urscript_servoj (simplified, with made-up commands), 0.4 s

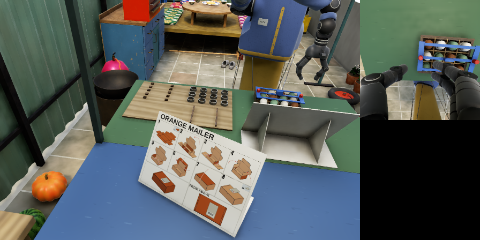R joints 118 -8 -103 102 -67 23 -82, 551 297 1037, 0 1 -100, 24 -97 -1, 59, tips 0 -41 177, 15 41 178, -15 40 178. Torso joints 665. Base. Camera 1977 146 1604, -75 -32 -59, -42 91 3
servoj([2.0672, -0.1373, -1.8007, 1.7835, -1.1629, 0.4065, -1.4298])
rq_move(156)
set_thumb([0.000, -0.041, 0.177])
set_index([0.015, 0.041, 0.178])
set_middle([-0.015, 0.040, 0.178])
set_torso([0.665])
set_base([0.000, 0.000, 0.0000])

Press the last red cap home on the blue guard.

servoj([2.0789, -0.1381, -1.8060, 1.7845, -1.1535, 0.4177, -1.4268])
rq_move(155)
set_thumb([0.000, -0.042, 0.177])
set_index([0.015, 0.040, 0.178])
set_base([0.000, 0.000, 0.0001])
